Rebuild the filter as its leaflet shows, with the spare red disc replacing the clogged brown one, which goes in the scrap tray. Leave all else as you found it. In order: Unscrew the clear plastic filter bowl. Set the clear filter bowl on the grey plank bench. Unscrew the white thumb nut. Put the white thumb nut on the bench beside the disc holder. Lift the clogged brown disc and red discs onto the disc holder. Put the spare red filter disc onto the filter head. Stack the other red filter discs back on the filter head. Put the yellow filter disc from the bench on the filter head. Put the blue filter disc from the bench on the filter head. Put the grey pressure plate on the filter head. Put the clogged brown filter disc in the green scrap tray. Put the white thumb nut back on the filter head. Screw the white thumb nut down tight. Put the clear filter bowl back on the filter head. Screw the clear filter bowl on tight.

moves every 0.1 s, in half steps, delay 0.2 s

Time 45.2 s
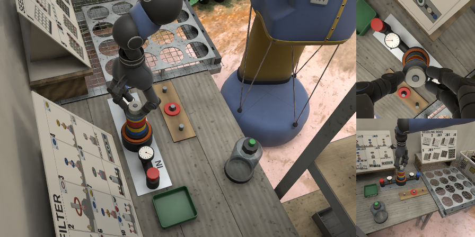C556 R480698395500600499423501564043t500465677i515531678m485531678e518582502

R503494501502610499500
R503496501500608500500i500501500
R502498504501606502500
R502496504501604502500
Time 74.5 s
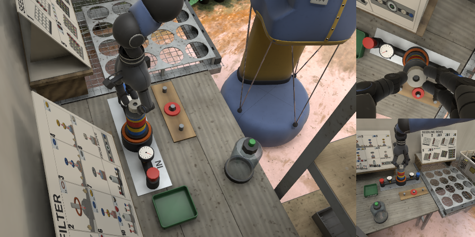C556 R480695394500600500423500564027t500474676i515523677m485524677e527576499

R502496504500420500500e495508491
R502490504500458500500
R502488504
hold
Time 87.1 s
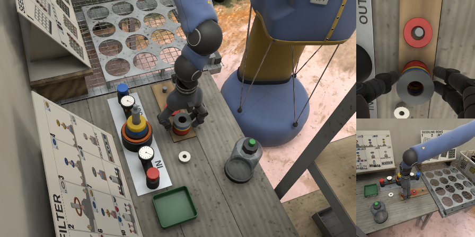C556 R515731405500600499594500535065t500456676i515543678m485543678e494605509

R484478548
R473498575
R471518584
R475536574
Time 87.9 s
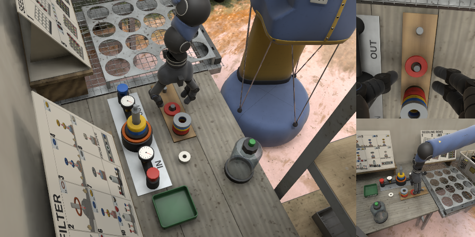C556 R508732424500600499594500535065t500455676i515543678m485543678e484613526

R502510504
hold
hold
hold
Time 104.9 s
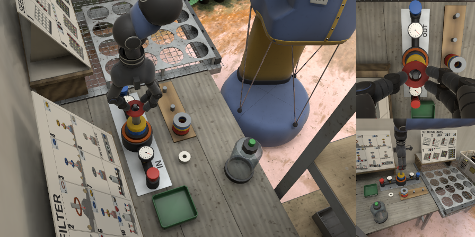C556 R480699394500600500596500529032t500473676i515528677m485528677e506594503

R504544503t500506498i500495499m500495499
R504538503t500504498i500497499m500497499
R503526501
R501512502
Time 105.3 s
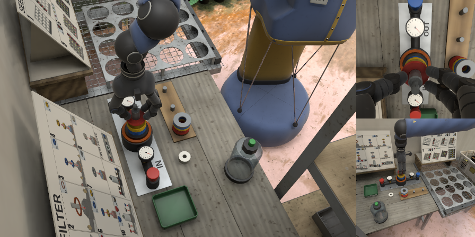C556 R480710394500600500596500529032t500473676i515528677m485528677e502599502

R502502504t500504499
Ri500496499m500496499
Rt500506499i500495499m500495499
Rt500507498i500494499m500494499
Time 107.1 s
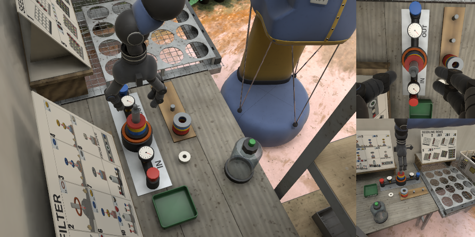C556 R482690395500600499595500531070t500453677i515545678m485545678e510588506

R596512529
R594536530
R588554527
R570574523
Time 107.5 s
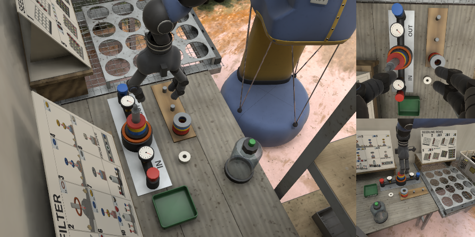C556 R500691400499600500595501531070t500453677i515545678m485545678e507587512

R554586517
R536592513
R522588509
R512566505
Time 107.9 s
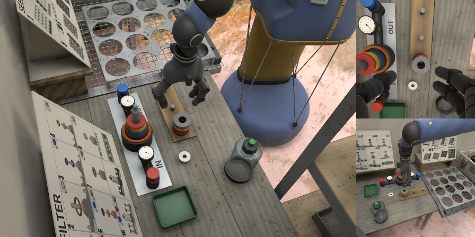C556 R514708404499600500595501531070t500453677i515546678m485545678e501595511

R505542504
R504516503
hold
R501496502
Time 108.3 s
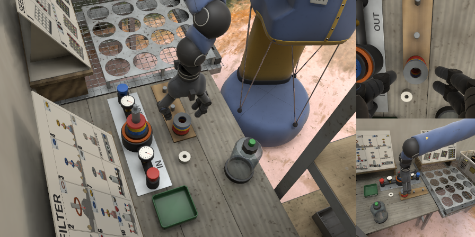C556 R515721405500600500595500531070t500453677i515546678m485545678e498600509

hold
hold
hold
R503508501
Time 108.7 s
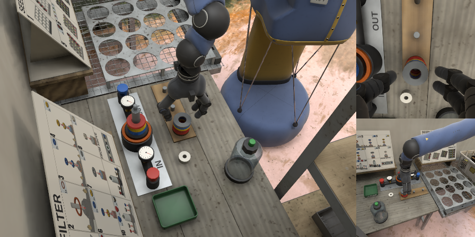C556 R515721405500600500595500531070t500453677i515546678m485545678e498600509

R503522501
R503540501
R503552501
R501556502
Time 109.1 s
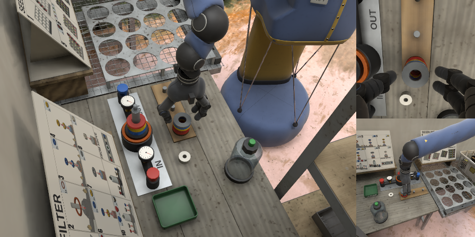C556 R515726405500600500595500531070t500453677i515546678m485545678e497602508

R502554504
R502538504
R503520501
R503504501
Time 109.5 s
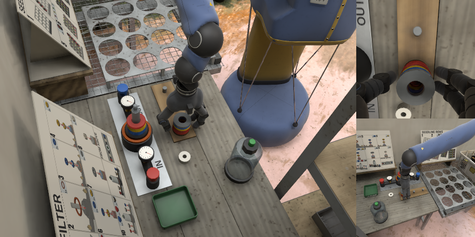C556 R515738405500600501595500531070t500453677i515546678m485545678e494607504

hold
hold
R500496500500498500500t500504500i500496500m500495500
R501496497500496500500t500512500i500488500m500488500
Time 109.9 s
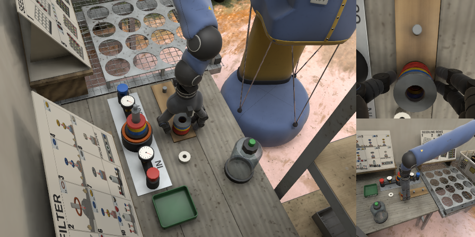C556 R516739405500600500595500531070t500453677i515546678m485545678e494608504

Rt500512500i500488500m500488500
Rt500511500i500489500m500494500
Rt500501500i500499500
Rt500505499i500496499m500496499
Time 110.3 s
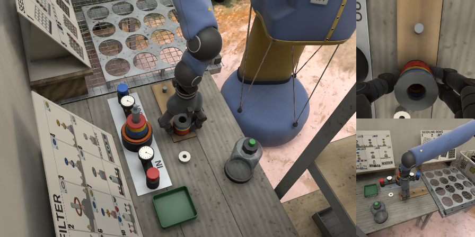C556 R515739404500600500595500533050t500463677i515536679m485535679e494608503

R501488502t500509497i500493498m500492498
R503474501t500513496i500490497m500490497
R503452501t500512497
R501432502t500512497i500489498m500490498
R498412501m500492498
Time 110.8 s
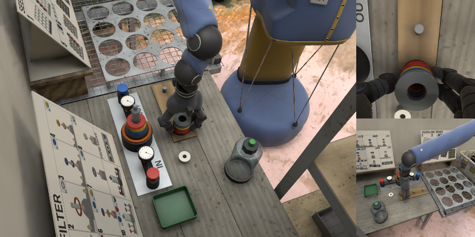C556 R515736404500600500595500532048t500464676i515536678m485533678e495606505

R496400500t500512497m500493499
R490396498
R482396496
R471400492
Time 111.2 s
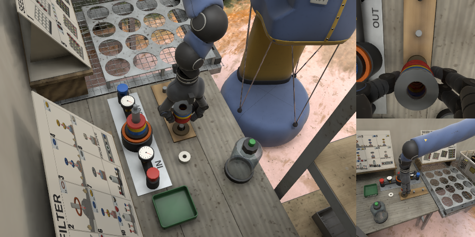C556 R514717404500600500595500533047t500464676i515536678m485532678e499597510

R459406490
R444420486
R430440482
R417464479
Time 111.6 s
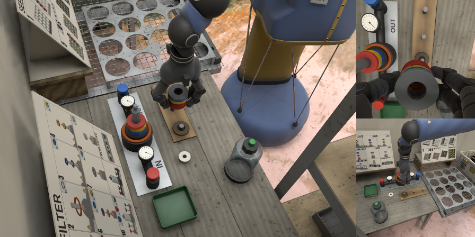C556 R507697402500600500595500532047t500464676i515536678m485532678e506589512

R410482479
R417492479
R431494484
R452494491
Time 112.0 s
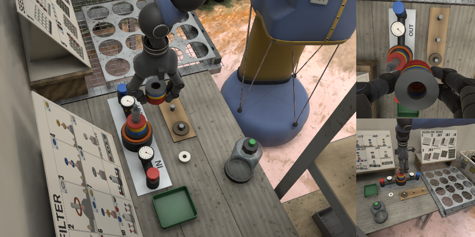C556 R489691397501600500595499532047t500464676i515536678m485532678e509588506

R471496497
hold
R498496501
hold
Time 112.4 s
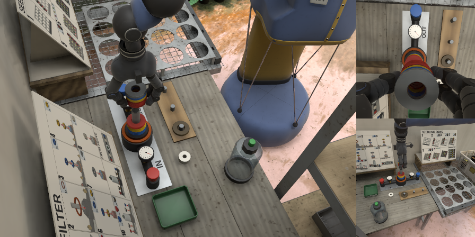C556 R480691394501600500595499532047t500464676i515536678m485532678e510589503

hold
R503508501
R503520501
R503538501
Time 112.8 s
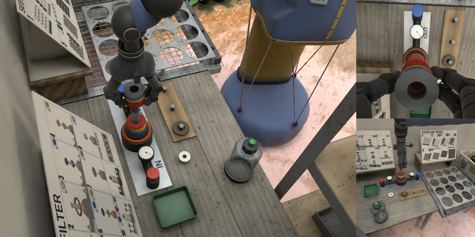C556 R480692394500600500595500532047t500464676i515536678m485532678e510589503

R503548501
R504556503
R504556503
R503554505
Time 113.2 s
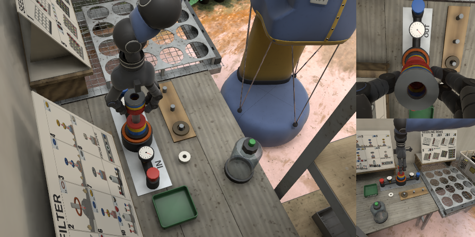C556 R480702394500600500595500533047t500464676i515536678m485532678e506594502

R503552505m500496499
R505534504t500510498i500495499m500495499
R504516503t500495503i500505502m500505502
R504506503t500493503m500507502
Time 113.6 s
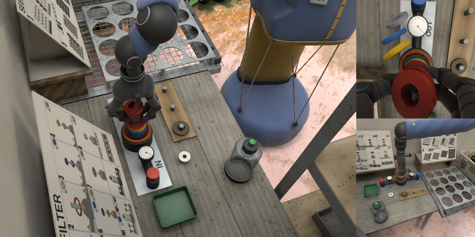C556 R480712394500600501595500532028t500474674i515525676m485524676e502599502

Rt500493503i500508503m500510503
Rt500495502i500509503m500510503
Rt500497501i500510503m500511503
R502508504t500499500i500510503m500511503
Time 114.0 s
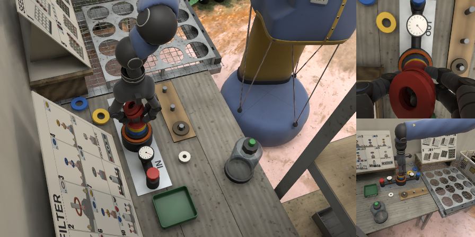C556 R480712394500600500595500532037t500466678i515525676m485525676e502599501

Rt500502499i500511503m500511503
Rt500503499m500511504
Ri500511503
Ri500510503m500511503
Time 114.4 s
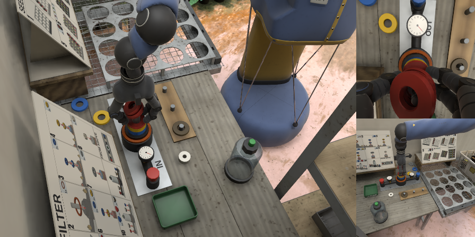C556 R480712394501600500595499532039t500467677i515529677m485528677e502599501

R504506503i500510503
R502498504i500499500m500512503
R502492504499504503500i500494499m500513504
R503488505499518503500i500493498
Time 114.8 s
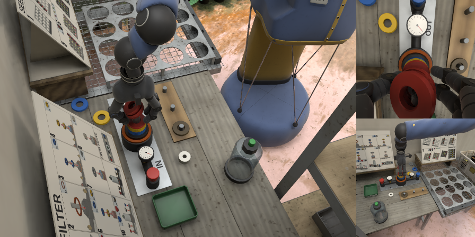C556 R480712394501600500595499532043t500468677i515538680m485529677e502599502

R503482505501532502500m500496499
R503484505500538500500m500491497
R504486503500534500500
R502488504500526500500
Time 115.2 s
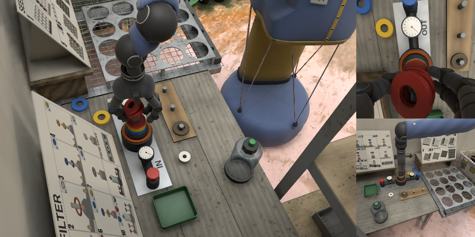C556 R480710394500600500599500513043t500468677i515531678m485535679e500600503

R503486501500516500500m500498500
R503486501t500501499
R504486503
R504484503
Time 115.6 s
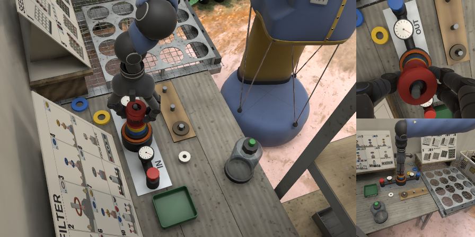C556 R480708394500600500600500500041t500467677i515531678m485531678e500600503

R504484503i500499500
R504484503
R502488504t500502500
R501488502
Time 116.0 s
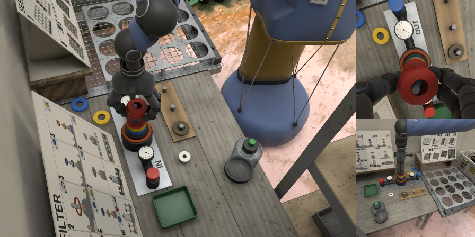C556 R480706394500600500600500500041t500467676i515531678m485531678e501599504

R501488502t500502500
Ri500498500
hold
hold
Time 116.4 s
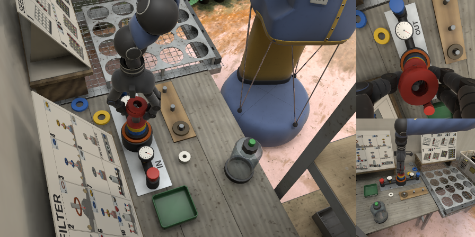C556 R480704394500600500600500501041t500468677i515531678m485531678e501598504

R501496502500500496500
R501496502500500491500
R501496502501500488500i500498499
R501496502500500487500
